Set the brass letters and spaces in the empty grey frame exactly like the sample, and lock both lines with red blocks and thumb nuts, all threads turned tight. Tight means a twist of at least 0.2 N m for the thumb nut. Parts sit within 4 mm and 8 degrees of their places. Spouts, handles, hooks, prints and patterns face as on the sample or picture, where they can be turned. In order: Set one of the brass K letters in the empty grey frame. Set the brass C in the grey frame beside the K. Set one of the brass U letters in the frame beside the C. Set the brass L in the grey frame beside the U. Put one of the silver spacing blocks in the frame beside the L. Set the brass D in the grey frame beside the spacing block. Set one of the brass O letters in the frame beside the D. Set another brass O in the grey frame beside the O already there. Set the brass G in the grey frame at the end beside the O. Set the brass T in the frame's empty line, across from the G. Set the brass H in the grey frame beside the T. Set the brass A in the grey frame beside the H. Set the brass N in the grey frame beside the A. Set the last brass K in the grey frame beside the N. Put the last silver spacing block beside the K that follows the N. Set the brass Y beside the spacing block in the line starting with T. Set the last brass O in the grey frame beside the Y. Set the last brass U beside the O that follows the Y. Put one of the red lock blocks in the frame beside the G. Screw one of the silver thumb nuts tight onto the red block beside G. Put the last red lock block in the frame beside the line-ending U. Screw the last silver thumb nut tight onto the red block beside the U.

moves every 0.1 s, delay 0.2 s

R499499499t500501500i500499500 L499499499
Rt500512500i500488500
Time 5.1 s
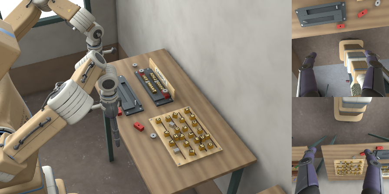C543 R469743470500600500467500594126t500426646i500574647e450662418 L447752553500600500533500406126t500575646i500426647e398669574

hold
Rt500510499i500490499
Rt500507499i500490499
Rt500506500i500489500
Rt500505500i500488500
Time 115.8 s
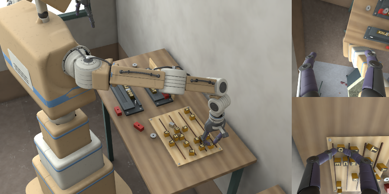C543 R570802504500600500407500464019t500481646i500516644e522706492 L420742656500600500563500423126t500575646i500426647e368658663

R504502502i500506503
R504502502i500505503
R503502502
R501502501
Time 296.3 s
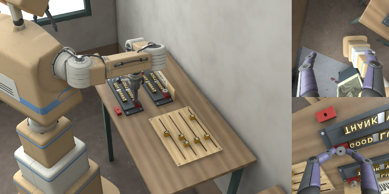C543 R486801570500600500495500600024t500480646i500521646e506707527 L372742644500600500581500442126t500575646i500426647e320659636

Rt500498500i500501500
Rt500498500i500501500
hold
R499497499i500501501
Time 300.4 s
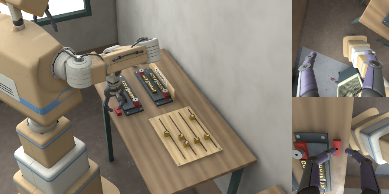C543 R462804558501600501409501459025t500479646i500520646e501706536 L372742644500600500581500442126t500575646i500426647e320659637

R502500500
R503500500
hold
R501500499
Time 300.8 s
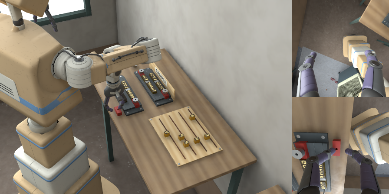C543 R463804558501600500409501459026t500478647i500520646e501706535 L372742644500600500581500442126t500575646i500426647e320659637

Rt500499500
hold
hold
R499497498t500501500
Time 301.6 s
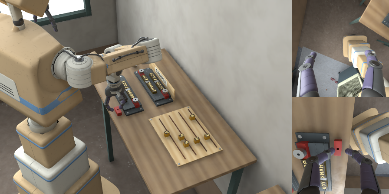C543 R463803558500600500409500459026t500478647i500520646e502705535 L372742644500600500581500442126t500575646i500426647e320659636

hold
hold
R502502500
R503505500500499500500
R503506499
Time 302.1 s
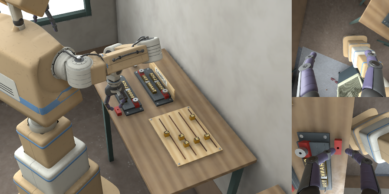C543 R463803558500600500409500459025t500479646i500520646e502704535 L372742644500600500581500442126t500575646i500426647e320659636

R501505499
R499503499
R497502498
R495500497
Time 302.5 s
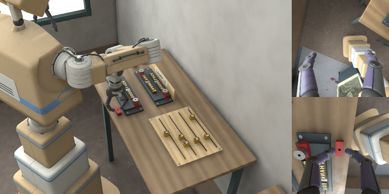C543 R464805559500600500409500458025t500479646i500520646e502706534 L372742644500600500581500442126t500575646i500426647e320659636

R493499496
hold
R498498498
R500497499
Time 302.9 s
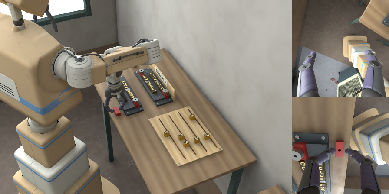C543 R462806558500600500409500458025t500479646i500520646e501707535 L372742644500600500581500442126t500575646i500426647e320659636

R501496500
R502497500
R502498500
hold
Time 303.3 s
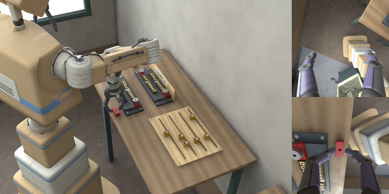C543 R463805558500600500409500458025t500479646i500520646e501706535 L372742644500600500581500442126t500575646i500426647e320659636

R501499499
hold
hold
R499499498500499500500t500499500i500502500
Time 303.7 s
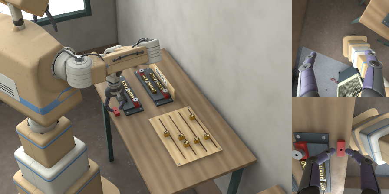C543 R463805558500600500409500458025t500479646i500520646e501706535 L372742644500600500581500442126t500575646i500426647e320659636

R498500498
R498502498500499500500
R499503499
R500503499
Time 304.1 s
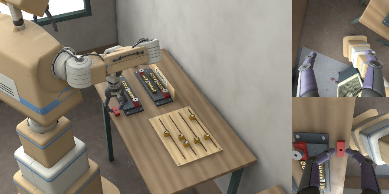C543 R463806558500600500410500457028t500478646i500522646e501707535 L372742644500600500581500442126t500575646i500426647e320659636

R500502499
hold
hold
hold
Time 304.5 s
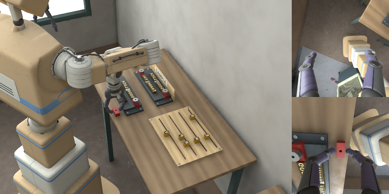C543 R463807558500600500410500457028t500478646i500522646e501708535 L372742644500600500581500442126t500575646i500426647e320659636

Rt500505500i500495500
hold
Rt500505500
Rt500502499i500497499
Rt500506498i500490497
Rt500511496i500482493
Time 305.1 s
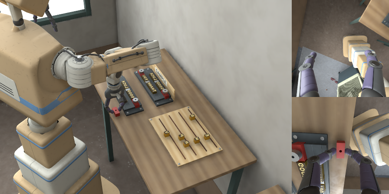C543 R463807558500600500410500457020t500482646i500519647e501708535 L372742644500600500581500442126t500575646i500426647e320659636

Rt500513495i500480492
Rt500514495i500480492
R500495499i500481492
R500487499t500513495
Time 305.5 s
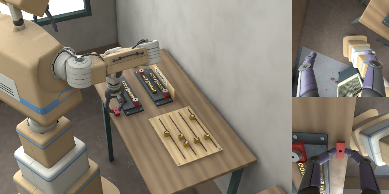C543 R463807558500600500410500457017t500483646i500516646e501708535 L372742644500600500581500442126t500575646i500426647e320659636

R500478499t500512495i500482493
R500469499t500511496i500484494
R500464499
R499462499e502469498 Le502500500
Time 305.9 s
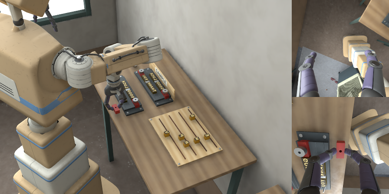C543 R463799558500600500410500457017t500483646i500517646e502702534 L372742644500600500581500442126t500575646i500426647e320659636

R499466499t500510496i500485494
R500470499
R500479499i500486495
R500488500
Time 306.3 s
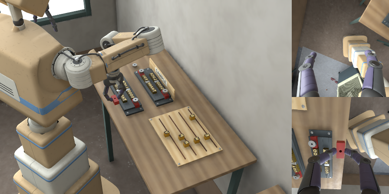C543 R463784558500600500410500457017t500483646i500517646e503690533 L372742644500600500581500442126t500575646i500426647e320659636

hold
R500498500t500509497
hold
hold
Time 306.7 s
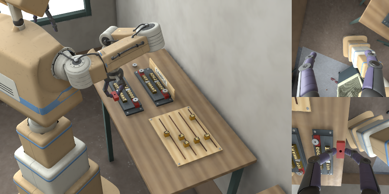C543 R463782558500600500410500457017t500483646i500517646e503688533 L372742644500600500581500442126t500575646i500426647e320659636

hold
Rt500508497i500488496 B502502504
B507507517
B514515534
B521523549
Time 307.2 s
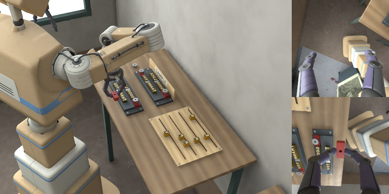C543 R463782559500600500410500456017t500483646i500517646e502688537 L371742644500600500582500442126t500575646i500426647e318659637

Ri500489496 B526528559
B528531566
B528531566
B526529561
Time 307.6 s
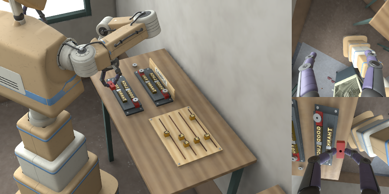C543 R454782586500600500418500443017t500483646i500517646e496688572 L351742655500600500590500456126t500575646i500426647e297659639

B521523550
B515516535
B508509518
hold
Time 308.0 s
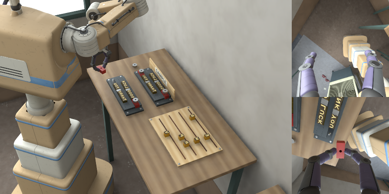C543 R439782612500600500428500430017t500483646i500517646e485688602 L326742663500600500596500471126t500575646i500426647e278659638

hold
hold
hold
hold
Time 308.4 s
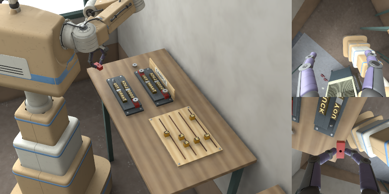C543 R438782613500600500430500429017t500483646i500517646e484688604 L324742663500600500596500473126t500575646i500426647e277659638

hold
hold
R506503497500503500500
R513508496500507500500
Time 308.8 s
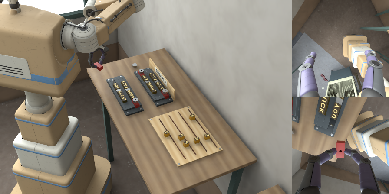C543 R438782614500600500430500429017t500483646i500517646e484688604 L323742663500600500596500473126t500575646i500426647e277659638

R520511494500511500500
R524513493501514500500
R527514492501516500500
R527514492500516500500
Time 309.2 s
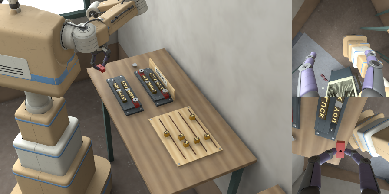C543 R444786613500600500422500438017t500483646i500517646e490692599 L323742663500600500596500473126t500575646i500426647e277659638

R523514493500514500500
R517512494500510500500
R509509497500505499500
R502506499
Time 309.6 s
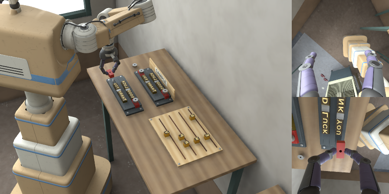C543 R455792610500600500410500456017t500483646i500517646e498697591 L324742663500600500596500473126t500575646i500426647e277659638

R499503499
hold
hold
hold
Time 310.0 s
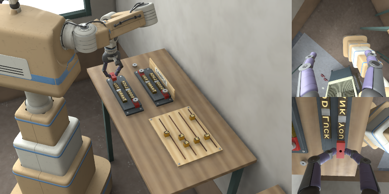C543 R456795610500600500409500459017t500483646i500517646e498699591 L324742663500600500596500473126t500575646i500426647e277659638

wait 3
R499501500501501501500
R499504501
R500505500
R500504499
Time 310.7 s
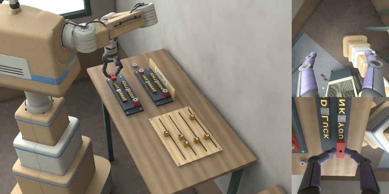C543 R456796610500600500409500459017t500483646i500517646e498700591 L324742663500600500596500473126t500575646i500426647e277659638

hold
hold
R499499499
hold
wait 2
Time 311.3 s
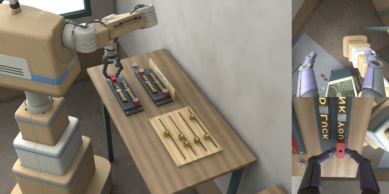C543 R456798610500600500409500459017t500483646i500517646e498701591 L324742663500600500596500473126t500575646i500426647e277659638

R500502499
R500506499
R500508499
R500508499
R500506499
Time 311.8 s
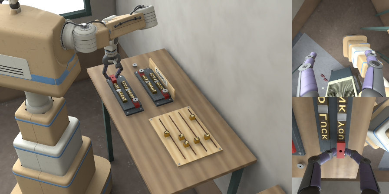C543 R456800610500600500409500459017t500483646i500517646e498702591 L324742663500600500596500473126t500575646i500426647e277659638

R499504499
hold
hold
hold
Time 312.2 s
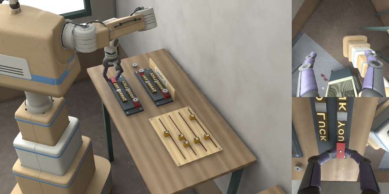C543 R456803610500600500409500459017t500483646i500517646e497704591 L324742663500600500596500473126t500575646i500426647e277659638

R500501499
R500502499
R500502499
R500501499
hold
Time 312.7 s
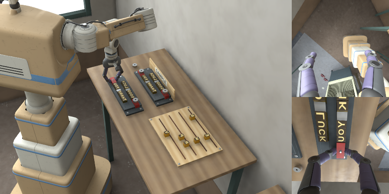C543 R456804610500600500409500460017t500483646i500517646e497705591 L324742663500600500596500473126t500575646i500426647e277659638

hold
Rt500504499i500494498
Rt500500499i500499500
Rt500498500i500502500
Rt500496500i500504500
Rt500493500i500508500
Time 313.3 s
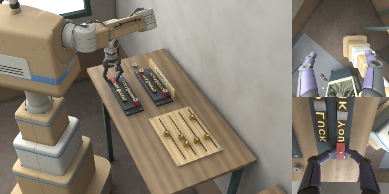C543 R456804610500600500409500459019t500482646i500518646e497705591 L324742663500600500596500473126t500575646i500426647e277659638

Rt500491500i500509500
Rt500492501i500508501
Rt500494501i500506501
Ri500503501
